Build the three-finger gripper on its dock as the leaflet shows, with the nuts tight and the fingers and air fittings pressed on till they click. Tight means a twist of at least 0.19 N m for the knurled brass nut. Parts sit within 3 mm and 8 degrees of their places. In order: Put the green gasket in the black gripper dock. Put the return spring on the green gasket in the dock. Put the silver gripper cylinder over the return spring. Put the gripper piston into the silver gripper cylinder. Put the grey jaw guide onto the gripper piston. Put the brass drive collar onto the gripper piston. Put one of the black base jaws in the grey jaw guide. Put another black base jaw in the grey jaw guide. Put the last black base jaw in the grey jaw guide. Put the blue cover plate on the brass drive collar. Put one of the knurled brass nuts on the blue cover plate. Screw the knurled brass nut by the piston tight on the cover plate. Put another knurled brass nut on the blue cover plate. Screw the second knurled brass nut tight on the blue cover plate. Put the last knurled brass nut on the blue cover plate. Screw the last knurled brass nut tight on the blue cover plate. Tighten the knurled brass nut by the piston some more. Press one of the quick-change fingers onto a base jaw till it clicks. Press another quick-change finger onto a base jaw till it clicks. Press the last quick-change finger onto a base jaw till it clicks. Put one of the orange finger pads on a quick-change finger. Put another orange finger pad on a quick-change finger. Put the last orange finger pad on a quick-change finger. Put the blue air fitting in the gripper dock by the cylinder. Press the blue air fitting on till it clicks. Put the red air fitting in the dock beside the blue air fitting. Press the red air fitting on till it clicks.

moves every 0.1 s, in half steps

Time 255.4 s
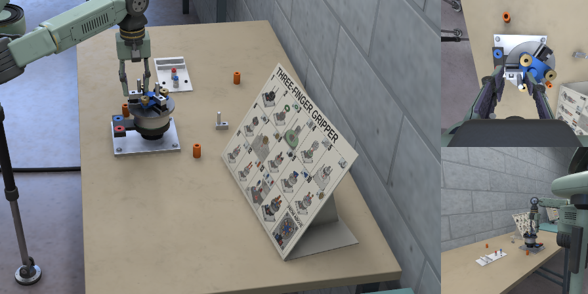C535 R451741659501600500598499520041e381696602

R500452500
R500446500
R500446500500498500500e506486508
R500448500500482500500e512492508
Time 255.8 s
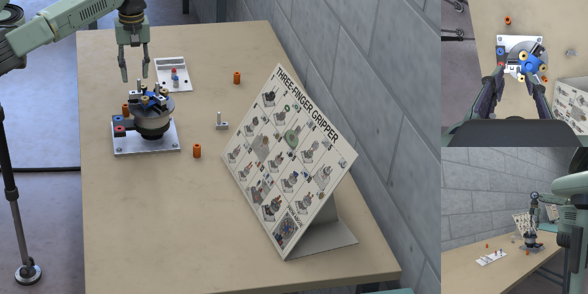C535 R450730658501600500598499521041e381692604

R505450502498462501514e520498507
R523456508498444501500
R547464513500432500500
R568486517501426502500
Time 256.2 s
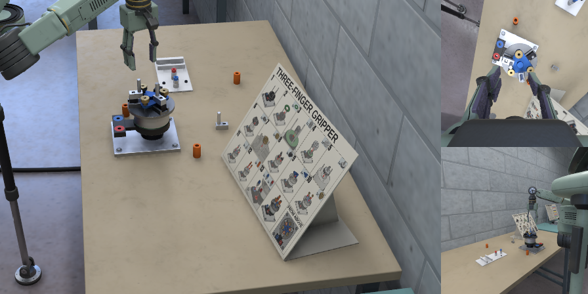C535 R457721660501600500581499559055e389692607

R578504519500424500500
R582516524500420500500e572512532
R584520523499418498500e565506535
R583520521499420498500
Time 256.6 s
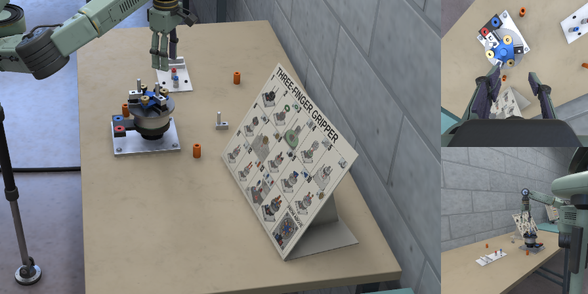C535 R473724665500600500536500593055e404695613

R583522521499420498500
R583524521499420498500e556502544
R581522522499420498500e553498547
R581520522498420496500
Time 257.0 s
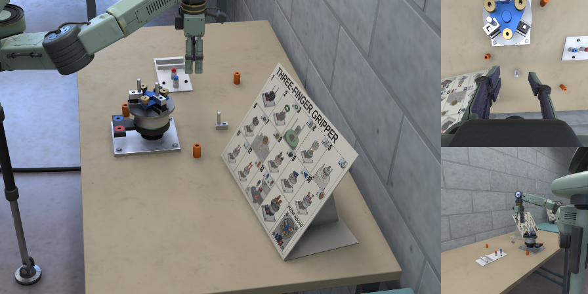C535 R490728669499600500480500598055e417697622

R581526522501420497500
R580536518501420497500
R571546518499420498500
R554562514498420496500e529520527
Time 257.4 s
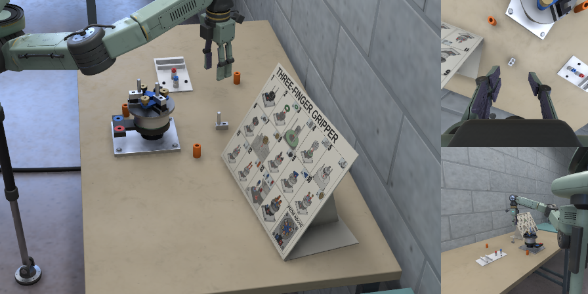C535 R505736673499600500431499572055e429703632

R539576510499420498500e513522510
R523584503501420497500
R512586502501422497500
R504576498499430498500
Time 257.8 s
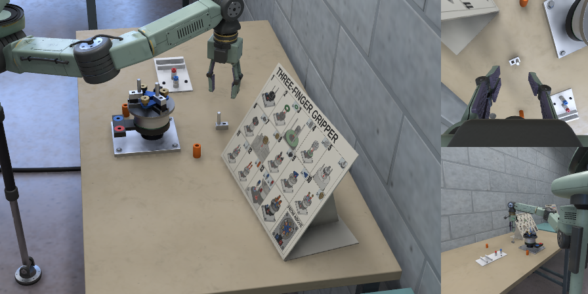C535 R509753674500600500403500524055e431709633

R500566500499438498500
R500548500500454500500
R500534500500468500500
R500520500500482500500
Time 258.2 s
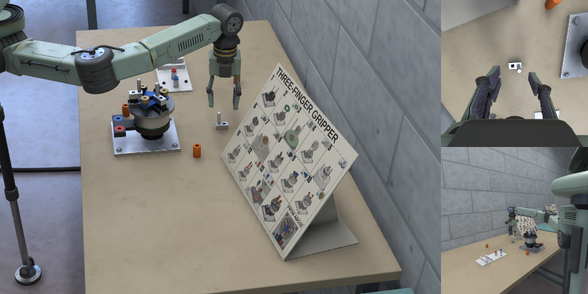C535 R509762674500600500400500493055e432715631

R500512500500490500500
hold
R500502500
hold
hold
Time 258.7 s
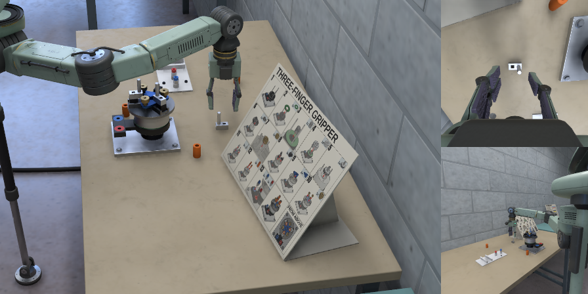C535 R509763674500600500400500491055e432716631

R499522498500498500500
R499546498
R498564496500498500500
R499562498502498499500
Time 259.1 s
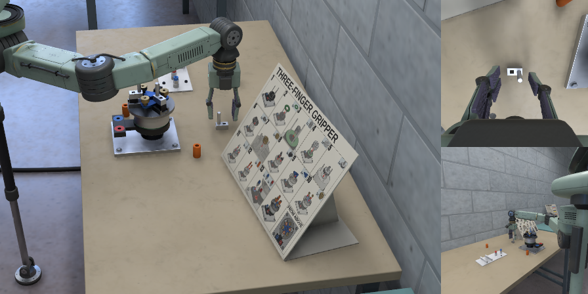C535 R509773674500600500401500490055e431720629

R499546498
R500526500
R500514500
R500510500
